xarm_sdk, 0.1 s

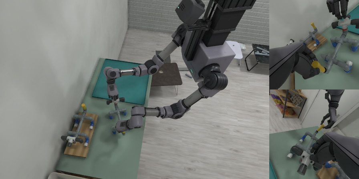R 589 -54 223, 1 0 -100, -6 100 0, 5, tips 15 37 124, 21 57 125, 5 57 125, -11 40 66, -27 38 59. L 580 212 215, -4 0 -100, -89 45 3, 20, tips 15 -27 124, 22 -63 126, 5 -62 125, -12 -43 56, -28 -40 51. Base. Camera 650 717 1428, -15 -55 -82, -97 23 3
right.set_servo_cartesian([588.7, -53.8, 222.7, -179.8, 0.7, -176.8])
right.set_gripper_position(43)
right.move_thumb(14.8, 37.0, 124.4)
right.move_index(21.3, 56.7, 125.3)
right.move_middle(5.0, 57.0, 125.2)
right.move_ring(-11.3, 40.1, 66.0)
right.move_little(-27.0, 37.5, 59.4)
left.set_servo_cartesian([580.3, 211.9, 215.0, 178.2, -1.0, -116.8])
left.set_gripper_position(178)
left.move_thumb(15.2, -27.4, 124.2)
left.move_index(21.9, -63.0, 125.7)
left.move_middle(5.0, -62.2, 125.0)
left.move_ring(-11.7, -42.5, 55.6)
left.move_little(-27.8, -40.2, 51.0)
base.move(0.0, 0.0, 0.0)

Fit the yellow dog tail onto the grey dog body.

right.set_servo_cartesian([588.8, -53.6, 221.8, -179.8, 0.7, -176.8])
right.set_gripper_position(39)
right.move_index(21.1, 56.9, 125.3)
right.move_middle(5.0, 56.4, 125.1)
right.move_ring(-11.3, 40.1, 65.6)
left.set_servo_cartesian([580.3, 211.9, 214.0, 178.3, -1.3, -116.8])
left.set_gripper_position(48)
left.move_thumb(17.8, -48.2, 117.4)
left.move_index(20.9, -50.9, 121.8)
left.move_middle(5.0, -53.3, 121.3)
left.move_ring(-11.6, -42.6, 55.5)
left.move_little(-27.3, -39.5, 51.4)
